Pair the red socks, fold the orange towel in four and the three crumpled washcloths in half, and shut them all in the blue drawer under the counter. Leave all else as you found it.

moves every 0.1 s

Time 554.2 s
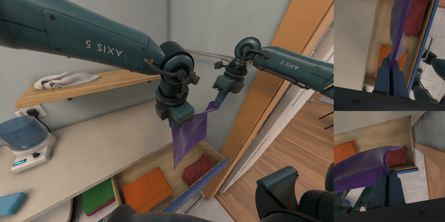C536 R552571349483598506583511554003e614536297 L505572319506596526554519418003e438496272 E481536

R504519502500500500500 L505518504503501497500
R503520502500500501500 L506520504503501497500
R502520501 L506520504503501497500
R502518501499501500500 L505518503503501498500
R502516500499501500500 L505515502502501498500
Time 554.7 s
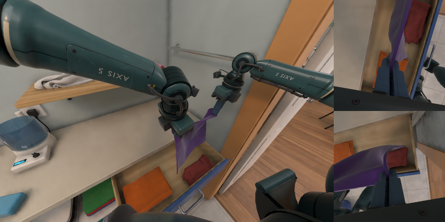C536 R553580350482598505583513554003e615540296 L508581321510595531554521418003e440498274 E481536

R501512500499500501500 L504511502502501498500
R501508500 L503509502
R500504501 L502504501501501499500
hold
hold
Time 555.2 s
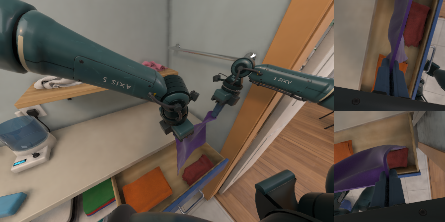C536 R553583350481598504583514554003e615541295 L509584321512594532554521418003e441499275 E481536

L500500500
hold
hold
E499505
E498523
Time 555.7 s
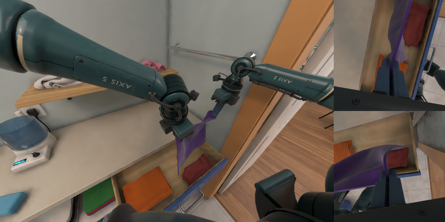C536 R553583350481598504583514554003e615540296 L509584321512594532554521418003e441499275 E481536

E496544
E495556
E496545
hold
hold
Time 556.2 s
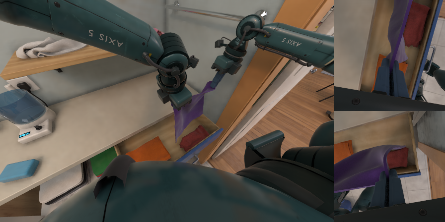C548 R551578352481598504582514556003e614536299 L507580323511594532555521419003e440495275 E480548

hold
hold
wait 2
R502504498 L501505498
R504510497 L503510497
R506516496499500499500 L504516495
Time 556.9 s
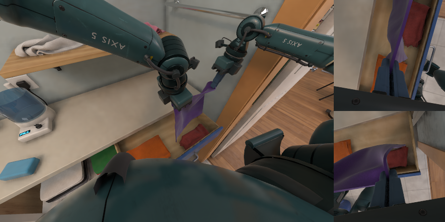C549 R552581351481598504582514556003e615536298 L508582322511594532555521419003e441495276 E480549

R506520496 L504520495
R506523496498500499500 L504523495
R505523496 L504523495
R505523497499500499500 L503523496
R504523497499500499500 L502523497e502515510
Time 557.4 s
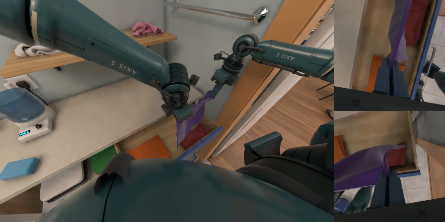C549 R554593350483598501582514556003e616539296 L510594319511594532555521419003e446498278 E480549

R503524498 L501523498e496520513
R501523500499501499500 L500523499e495522514
R501523500 L499523501e495522513
R500523501 L499523502e494524512
R498523504 L497522504e492525511
